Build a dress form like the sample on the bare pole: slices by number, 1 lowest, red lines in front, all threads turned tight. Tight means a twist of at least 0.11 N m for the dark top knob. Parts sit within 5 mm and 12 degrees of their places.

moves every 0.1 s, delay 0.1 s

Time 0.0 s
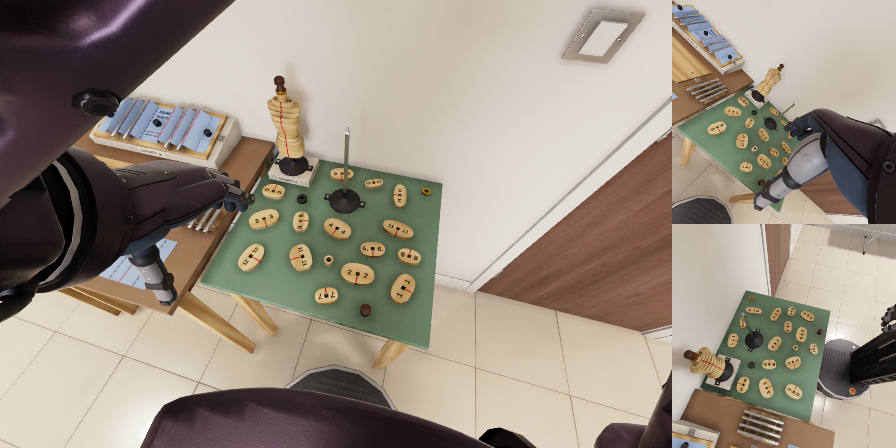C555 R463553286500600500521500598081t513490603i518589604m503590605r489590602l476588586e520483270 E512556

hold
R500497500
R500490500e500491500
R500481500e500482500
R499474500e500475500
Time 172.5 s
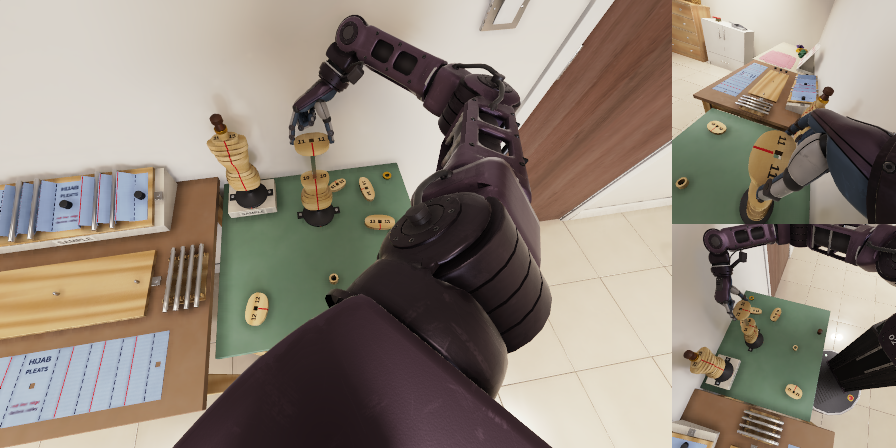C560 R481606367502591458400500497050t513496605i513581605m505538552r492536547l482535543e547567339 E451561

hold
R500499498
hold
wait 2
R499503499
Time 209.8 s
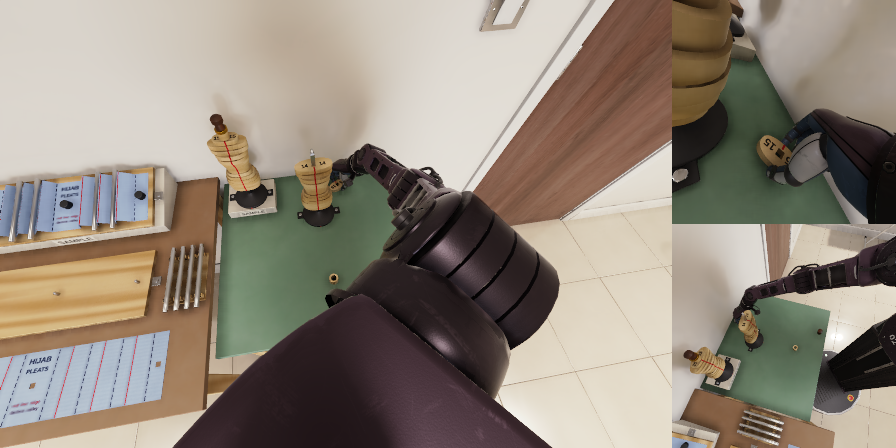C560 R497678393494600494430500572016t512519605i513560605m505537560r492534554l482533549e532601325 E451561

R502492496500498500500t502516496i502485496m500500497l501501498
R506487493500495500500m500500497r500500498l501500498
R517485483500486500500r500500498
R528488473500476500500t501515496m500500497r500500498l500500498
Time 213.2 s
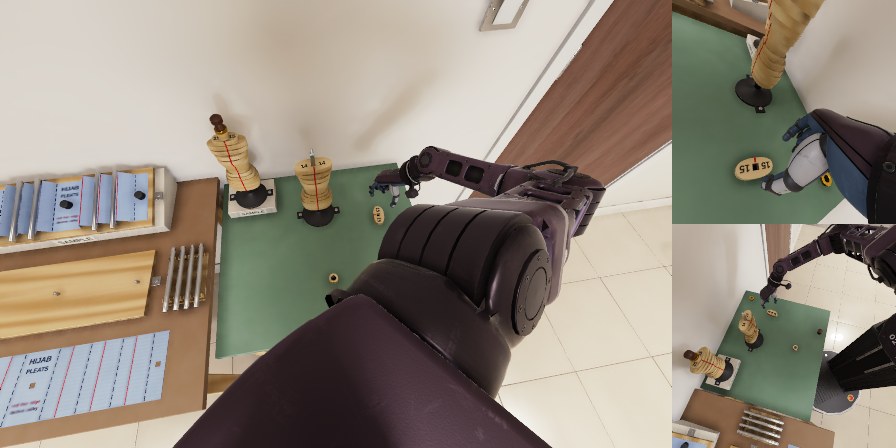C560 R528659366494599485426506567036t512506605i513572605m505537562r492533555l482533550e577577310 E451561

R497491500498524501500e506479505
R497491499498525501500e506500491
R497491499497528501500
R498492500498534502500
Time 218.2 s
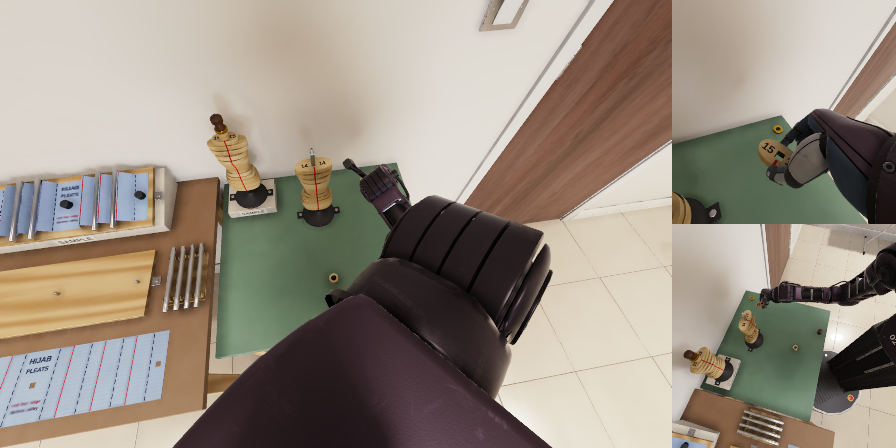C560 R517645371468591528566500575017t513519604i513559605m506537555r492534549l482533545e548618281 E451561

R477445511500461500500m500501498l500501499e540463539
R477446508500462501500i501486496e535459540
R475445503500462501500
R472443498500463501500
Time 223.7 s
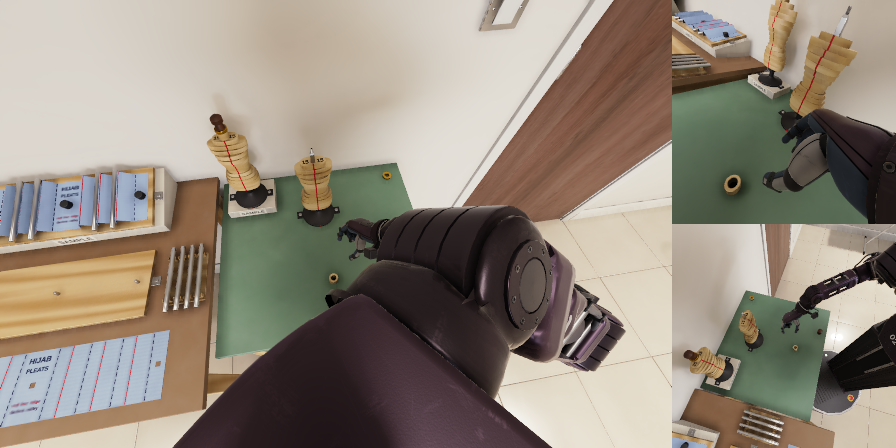C560 R499659322463591480452500588030t513510604i512569605m506536562r491534555l482533550e571602264 E451561

R484535475
R489525482
R494513491
hold
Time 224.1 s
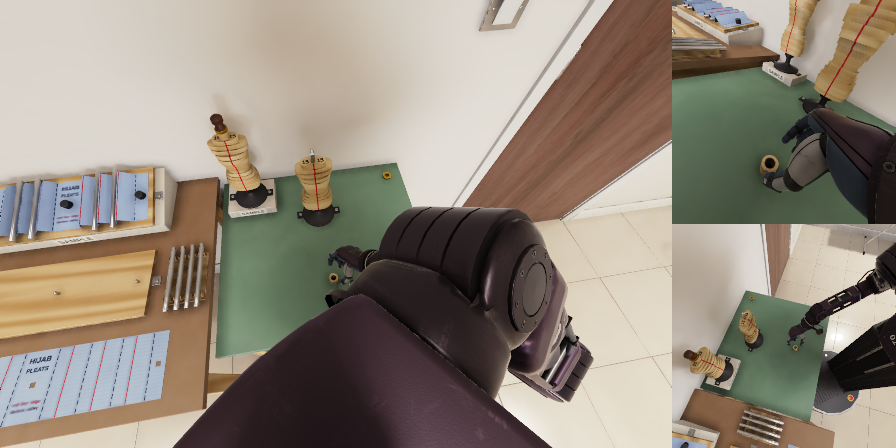C560 R494671313463591480452500588030t513510604i512569605m506536562r491534555l482533550e566606259 E451561

hold
R499500500
R499500500500501500500
hold
hold
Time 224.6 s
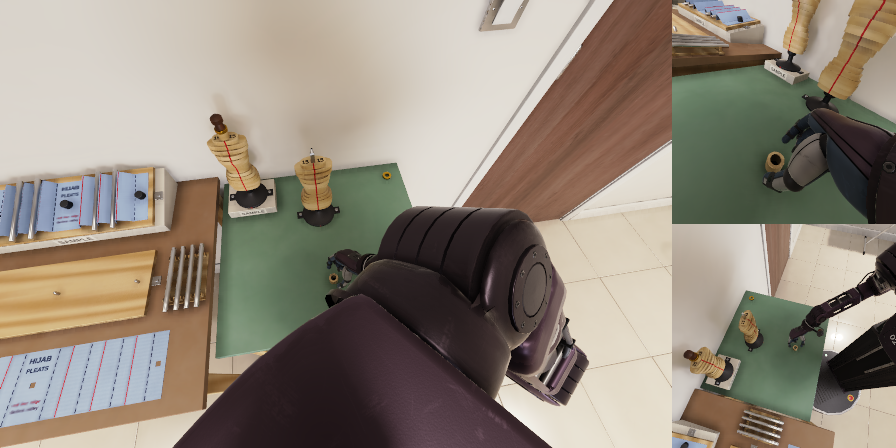C560 R494672313463591480453500588030t513510604i512569605m506536562r491534555l482533550e565606258 E451561

R499507500t500505500i500495500
R499514500
R499515500t500505500i500495500
R499511500t500504500i500496500
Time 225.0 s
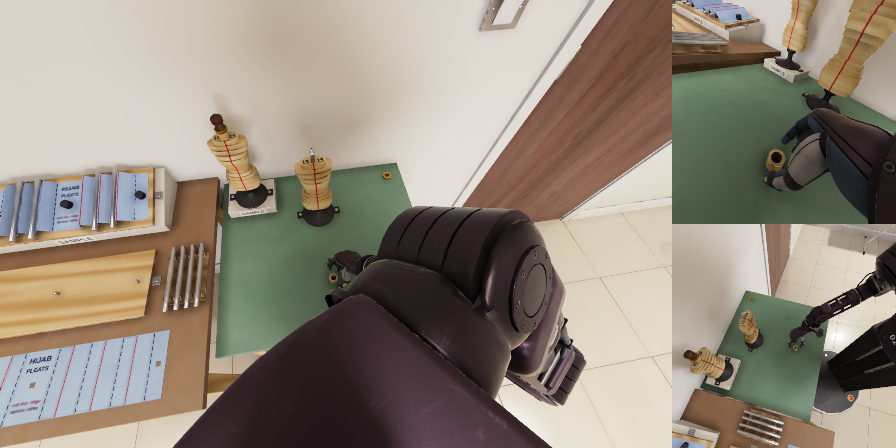C560 R494674313462591480453500588025t513513604i512565606m506536562r491534555l482533550e565607259 E451561

R498506500t500504499i501495499
Rt500502500i500498500
Rt500504499i501494499
Rt500498500i500501500
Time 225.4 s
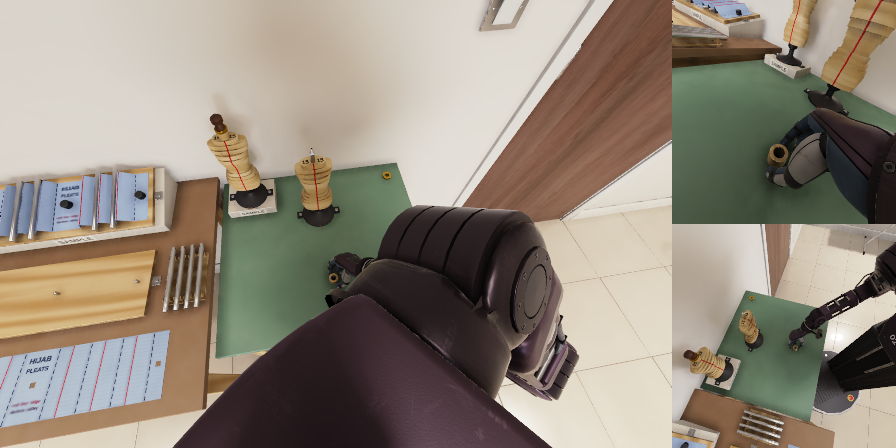C560 R494677313462591480453500588018t513517604i513560605m506536562r491534555l482533550e564608260 E451561

Rt500499500
Rt499503501i499497501
Rt500509500i500497500
Rt500504500i500496500
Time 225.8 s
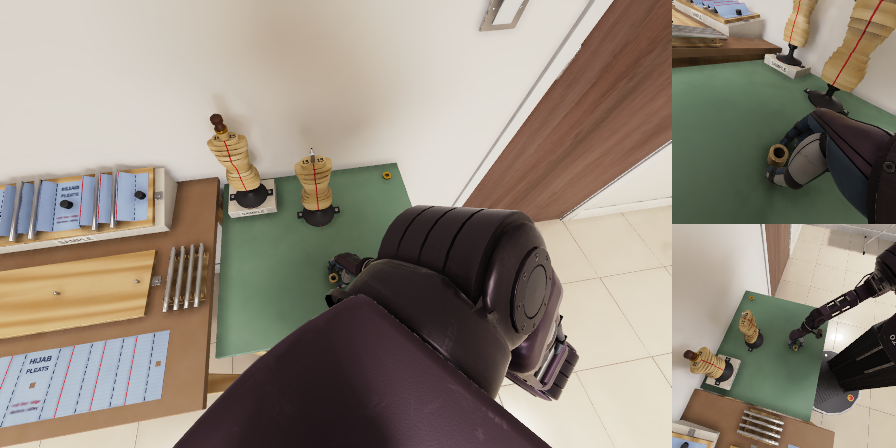C560 R494677313462591480453500588016t513519604i513559606m506536562r491534555l482533550e564608260 E451561

Rt500505500i500494500
Rt500501500i500497500
Rt501508498i501492498m500500499r500500499l500500499
Rt501514496i502488496m500500497r500500498l501500498
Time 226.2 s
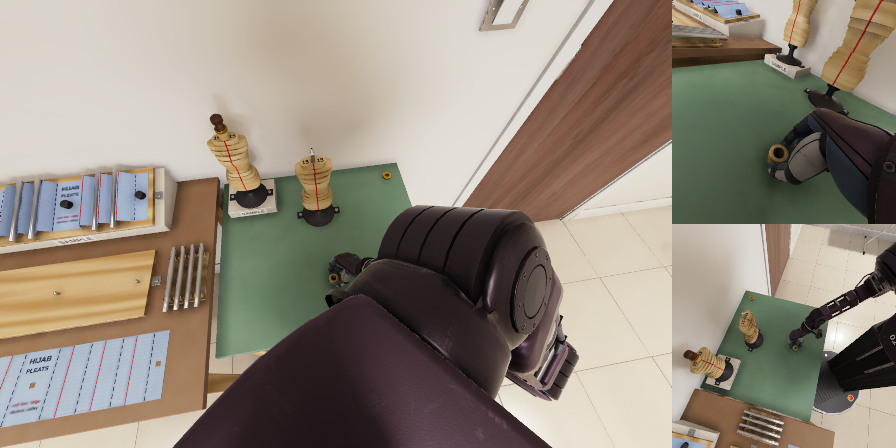C560 R494677313462591480453500588011t513522605i512556606m506536562r491534555l482533550e564608260 E451561

Rt501515495i502486495
R499495500t501515495i502485495m500500497r500500498l501501498
R499487501t501515496m500500497r500500498l501500498
R499474505r500500498
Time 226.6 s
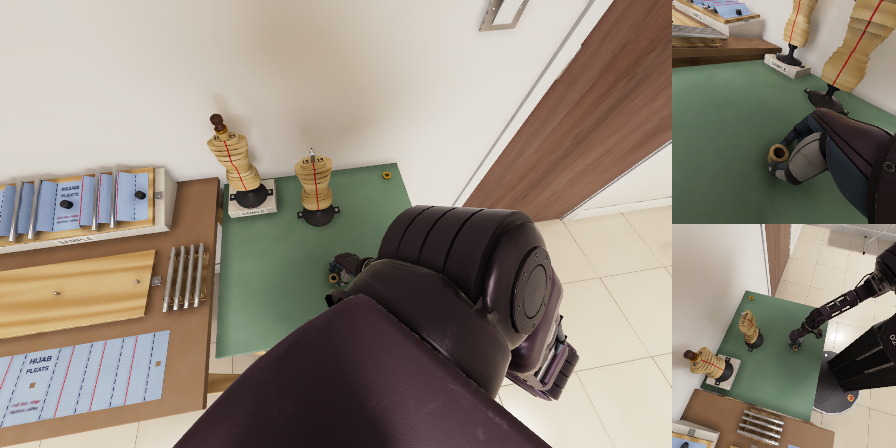C560 R494676313462591480453500588009t513524604i513555605m506536559r492534553l482533548e565607259 E451561

R497460511m500500497r500500498l500500498
R496450518
R495446523m500500497r500500498l500500498
R495446527500499500500
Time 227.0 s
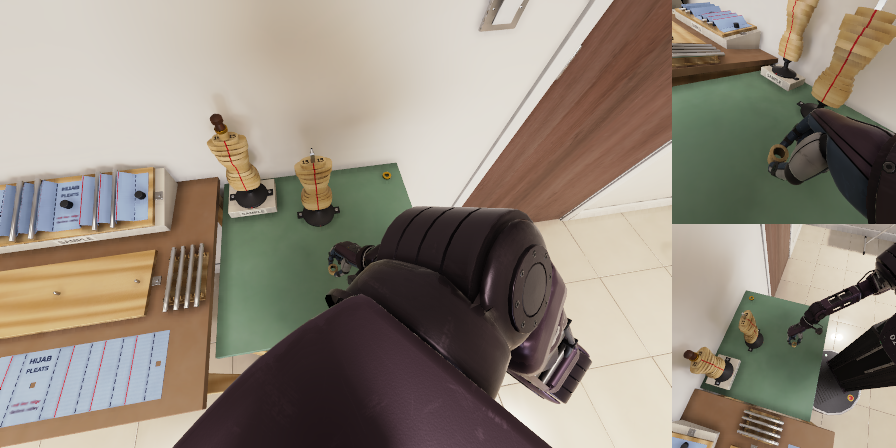C560 R493661318463591480453500588009t513524604i513555605m506536556r492534551l482533546e568605261 E451561

R494446530r500501498l500501498
R494447531m500501499r500501498
R493447531
R493448531
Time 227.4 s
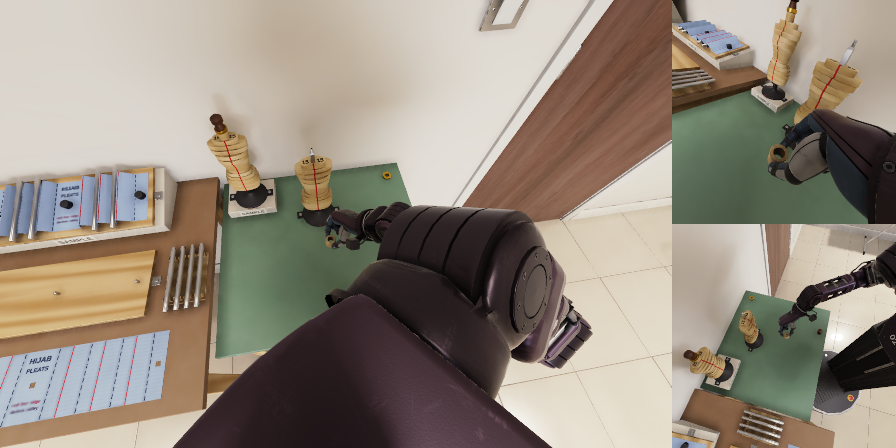C560 R492640329463591480452500588010t513524604i513555605m506537554r492535548l482534544e570603275 E451561

R492448532
R492449533m500501499r500501499l500501499
R491449534e499478556
R490450536e502466559
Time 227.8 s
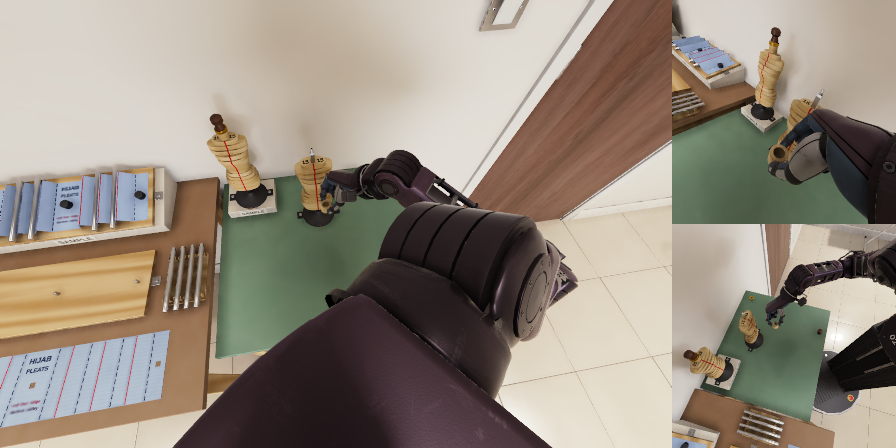C560 R489623339463591480452500588010t513524604i513555605m506537553r492535548l482534543e570601289 E451561

R489453538e504453560
R488463542e498456553
R486477544e491465544
R486491541500501500500
